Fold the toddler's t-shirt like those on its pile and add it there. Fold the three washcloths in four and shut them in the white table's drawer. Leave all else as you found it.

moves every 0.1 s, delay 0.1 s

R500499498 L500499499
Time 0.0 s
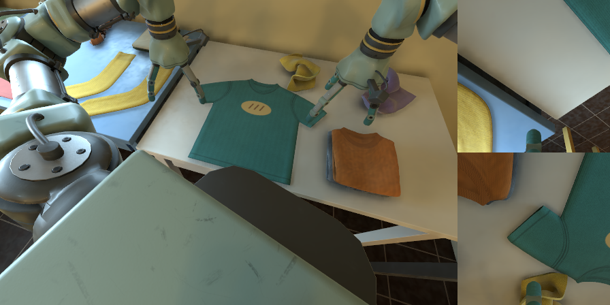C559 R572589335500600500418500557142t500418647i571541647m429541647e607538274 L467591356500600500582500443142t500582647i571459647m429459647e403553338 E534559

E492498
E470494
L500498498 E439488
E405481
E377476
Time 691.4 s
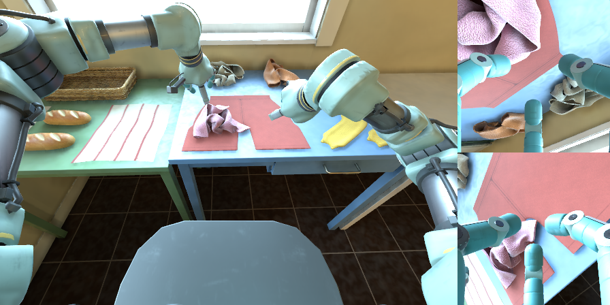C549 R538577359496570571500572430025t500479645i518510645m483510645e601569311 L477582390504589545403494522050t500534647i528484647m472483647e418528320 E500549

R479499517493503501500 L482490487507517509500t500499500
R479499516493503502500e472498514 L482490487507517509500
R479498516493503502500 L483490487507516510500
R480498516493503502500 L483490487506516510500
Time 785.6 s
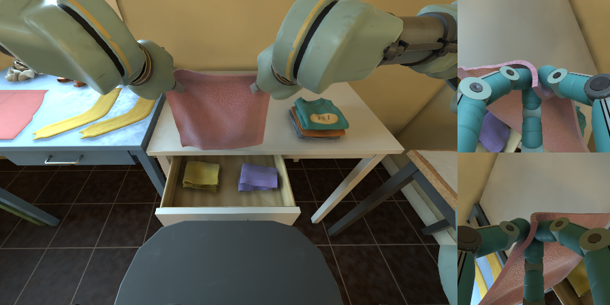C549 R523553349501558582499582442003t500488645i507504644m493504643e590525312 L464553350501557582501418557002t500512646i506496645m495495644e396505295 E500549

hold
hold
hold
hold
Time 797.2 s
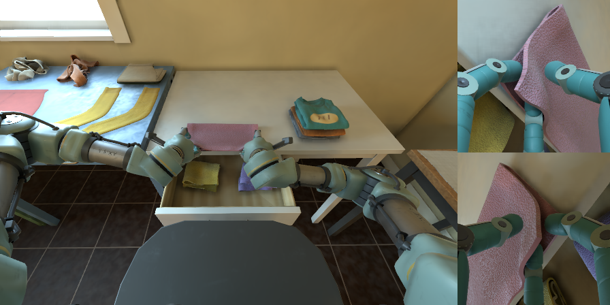C549 R523618359505554584496584446024t500480646i517510647m483510646e588599304 L463618362505555584503416555024t500520647i517490647m483490647e395562310 E500549

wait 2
R500499497 L500499497
R501499496 L500498495
R501498493 L499498492
R502498491 L499498490
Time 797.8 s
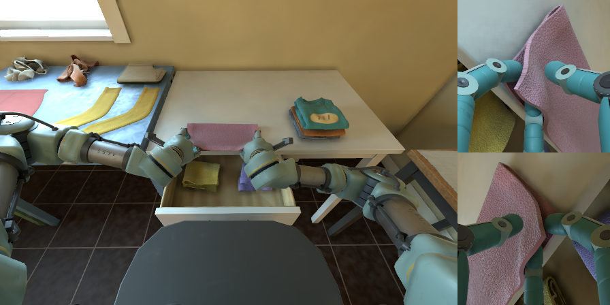C549 R523618358505554584496584446024t500480646i517510647m483510646e588600304 L463618361505555584503416554024t500520647i517490647m483490647e394562310 E500549

R502498488 L499499488
R503498487 L498498486
R503498486 L497498485
R503497486 L497497485
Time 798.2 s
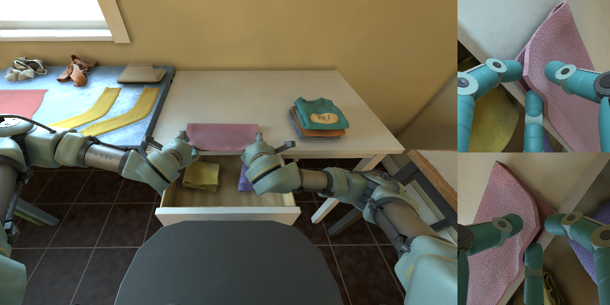C549 R523617355505554584496584446024t500480646i517510647m483510646e588601303 L463617358505555584503416554024t500520647i517490647m483490647e394563310 E500549

R503496486 L497496485
R504495487 L497495486
R504495488 L496494487
R504495489 L497495488
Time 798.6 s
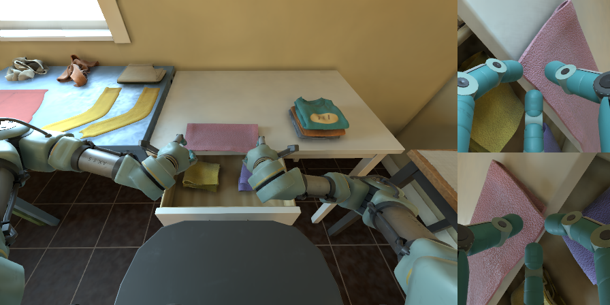C549 R525616351505554584496584446024t500480646i517510647m483510646e588604301 L461616353505555584503416555024t500520647i517490647m483490647e392564308 E500549

R503495491 L497496491
R502496493 L498497493
hold
L500498497
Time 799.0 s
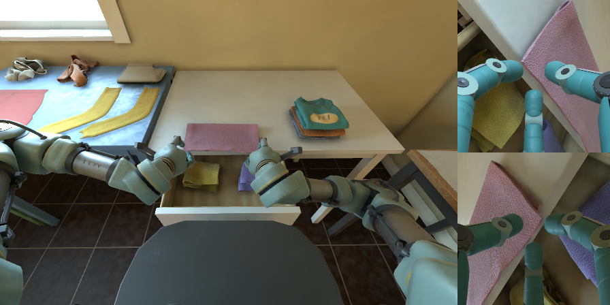C549 R526615348505554584496584446024t500480646i517510647m483510646e588606300 L460615350505555584503416554024t500520647i517490647m483490647e391564307 E500549

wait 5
L501499499
hold
hold
R499496500499501501500t500491500i508504500m493504500 L500498499500501500500t500508500i507496500m493496500
R497494501497502503500t500483500i515508500m485508500 L499497498
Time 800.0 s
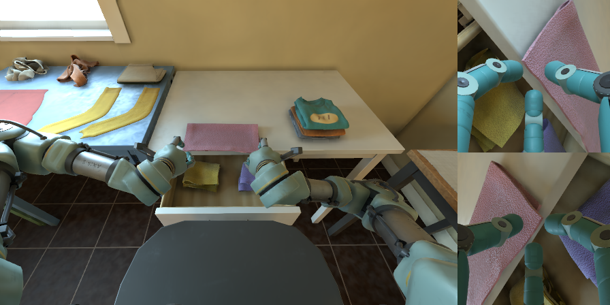C549 R526615348505554584496584446024t500480646i517510647m483510646e588606299 L460615350505555584503416554024t500520647i517490647m483490647e391564307 E500549

R495491504495504506500t500476500i521512500m479512500 L496496498500502500500
R493487506493506508500t500474500i523513500m477513500 L495494498500502500500t500502500
R491483508492508510500t500482500e477500509 L493493499500502500500
R490481510490509511500i510506500e477490516 L492491499500503500500
